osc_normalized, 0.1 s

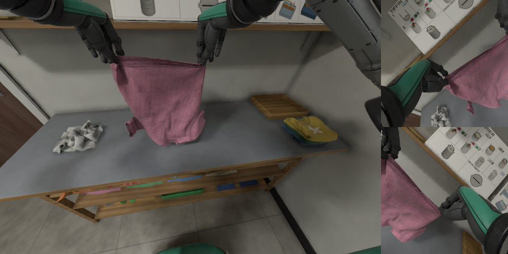R 513 -102 1186, 34 8 -94, 91 22 35, 0, tips 13 43 124, 21 46 124, 5 53 126, -13 47 122, -28 48 109. L 515 120 1187, 34 -7 -94, -92 18 -35, 0, tips 16 -50 122, 25 -60 126, 3 -50 123, -12 -51 122, -28 -52 109. Base. Head -9 34. Camera 151 -13 1282, 73 -12 -68, -15 -99 2

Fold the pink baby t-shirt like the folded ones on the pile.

[-0.009, -0.026, 0.015, 0.000, -0.005, 0.002, 1.00, 0.000, 0.000, 0.000, 0.000, 0.000, 0.000, 0.000, 0.000, 0.000, 0.000, 0.000, 0.000, 0.000, 0.000, 0.000, -0.008, -0.028, 0.014, 0.000, 0.000, 0.000, 1.00, 0.000, 0.000, 0.000, 0.000, 0.000, 0.000, 0.000, 0.000, 0.000, 0.000, 0.000, 0.000, 0.000, 0.000, 0.000, 0.000, 0.000, 0.000, 0.000, 0.000]
